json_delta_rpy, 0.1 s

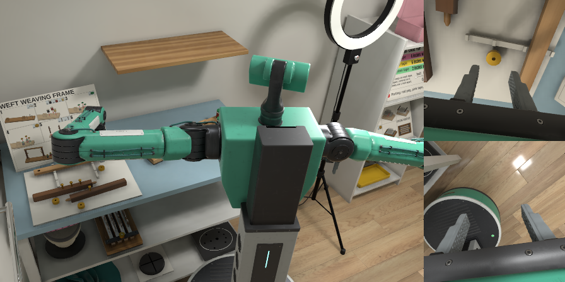R 336 -372 7, 0 0 -100, -16 -99 0, 76. L 345 633 85, 1 0 -100, 92 40 1, 44. Base. Camera -1032 308 1151, 81 -9 -58, -7 -100 5

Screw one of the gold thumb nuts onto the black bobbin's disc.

{"left": {"position": {"x": -0.6, "y": 0.4, "z": -0.1}, "rotation": {"roll": -0.1, "pitch": 0.0, "yaw": 0.3}}}
